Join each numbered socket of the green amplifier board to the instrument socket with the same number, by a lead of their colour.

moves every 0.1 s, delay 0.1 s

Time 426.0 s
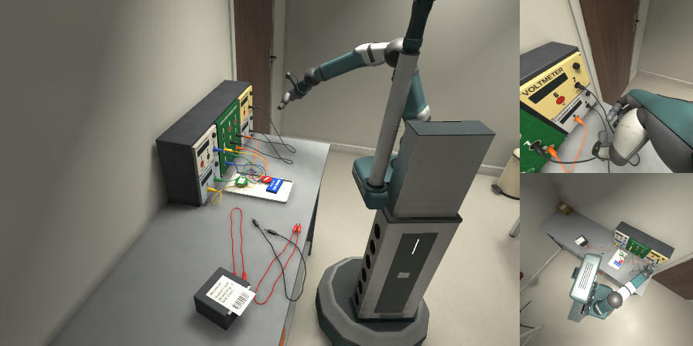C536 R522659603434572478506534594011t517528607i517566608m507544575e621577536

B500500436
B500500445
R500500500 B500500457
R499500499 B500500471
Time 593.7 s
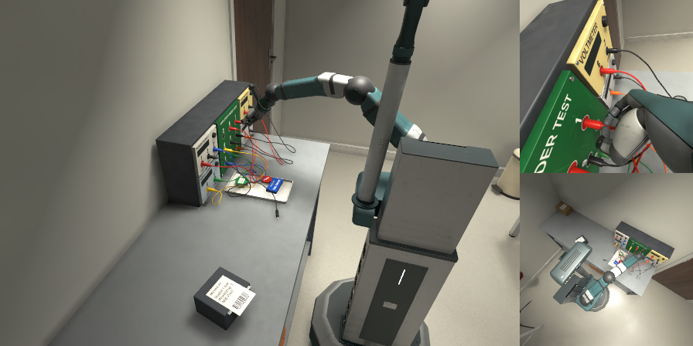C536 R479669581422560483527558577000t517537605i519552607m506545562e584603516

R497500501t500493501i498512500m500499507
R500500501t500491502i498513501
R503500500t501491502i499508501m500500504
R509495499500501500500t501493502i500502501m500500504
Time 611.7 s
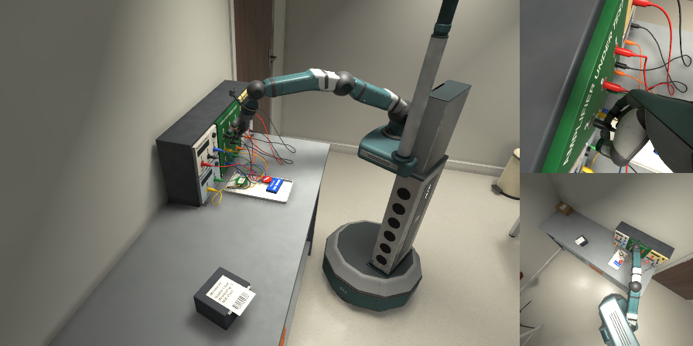C536 R466668547435556449524579557003t516534606i518559609m506545563e583617570

Rt501496501m500498507
Rt501500501i499502500m500499508
Rt501502500m500500506
R503500499i500499500m500500505
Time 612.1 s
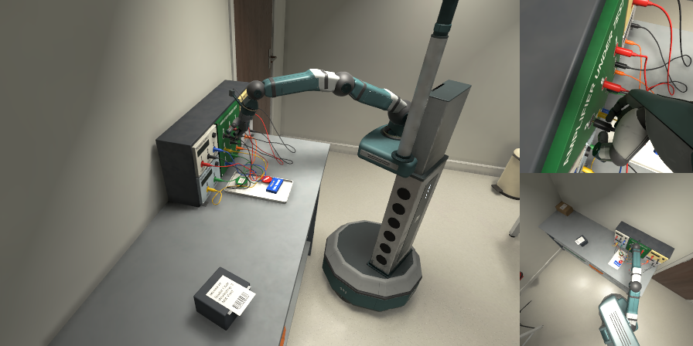C536 R466668547435556449524579557011t517528607i517565608m506543569e583617570

R506500498
R509500497
R510500497
R509500498
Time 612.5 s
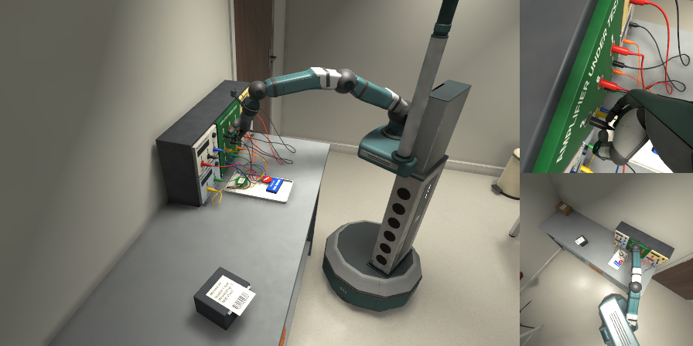C536 R468669546435556449524579556009t517530606i518564608m506543574e585613570

R506500499500500500500
hold
hold
Rt501504500i501495500
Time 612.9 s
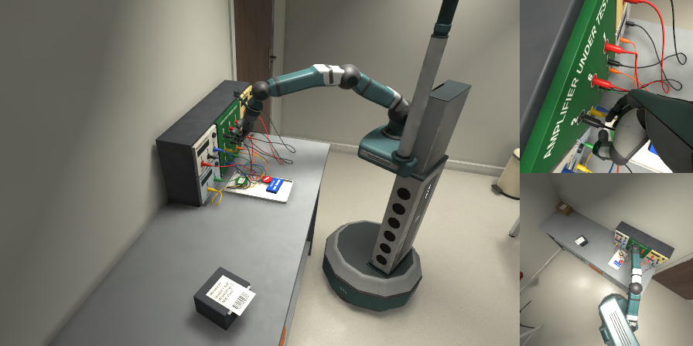C536 R471669545435556449524579556009t517530606i518564608m506543574e588610570

hold
Ri500495500
Rt500502500i500495500
Rt500502500i501495500
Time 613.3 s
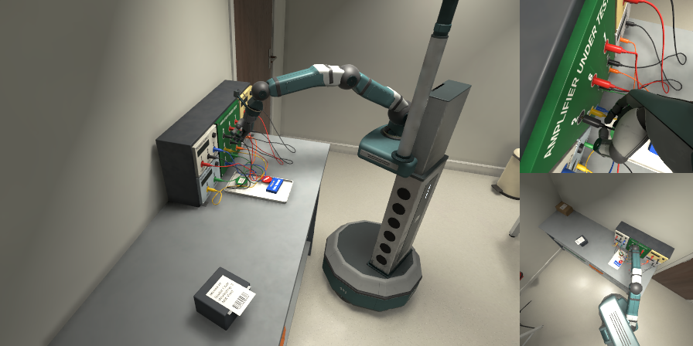C536 R471669545435556449524579556003t518534606i518559608m506543574e588610570

Ri501495500
Rt500503500i501495500
Rt500503500i500495500
Rt500503500i500499500
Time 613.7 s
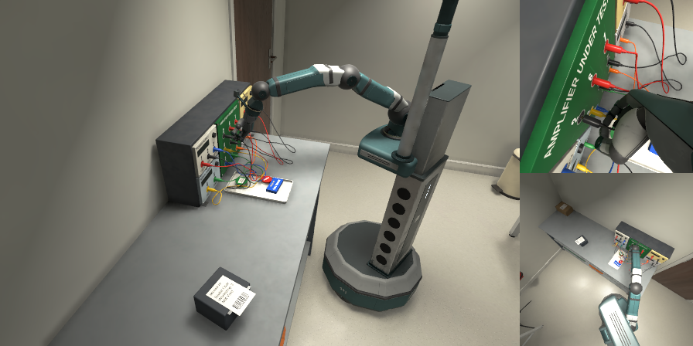C536 R471669545435556449524579556000t518536607i519554608m506543574e587610570

Rt500501498i500497498
Rt501507496i502492495m500500498
Rt501511494i502488493m500500497
Rt501511494i502488493m500500497
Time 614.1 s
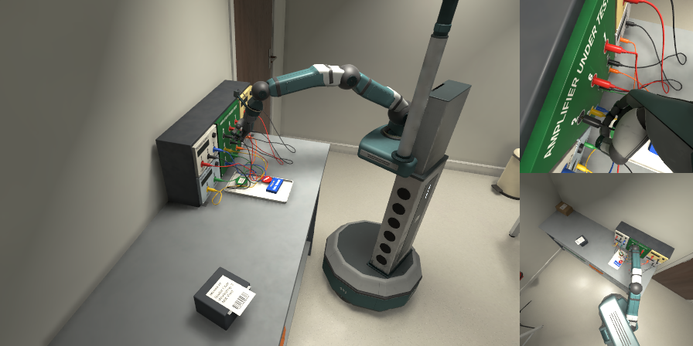C536 R471669545435556449524579556000t518537606i520552608m506543573e588610570

R499499500t501511494m500500497
R498500500t501510495i501490494m500500497
R495500501t501509496i501491495m500500497
R492500502t502510495i502490494m500500497
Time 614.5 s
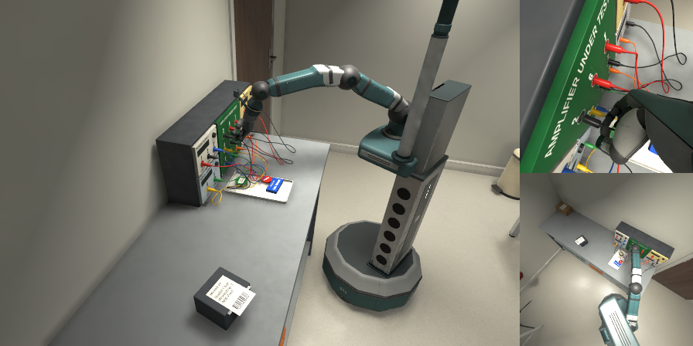C536 R471669545435556449524579556000t517537606i519551608m507543569e587610570

R490500503t502511494i502489493m500500497
R489500503i502488492m500500497
R489500503m500500497
R490501502500500500500
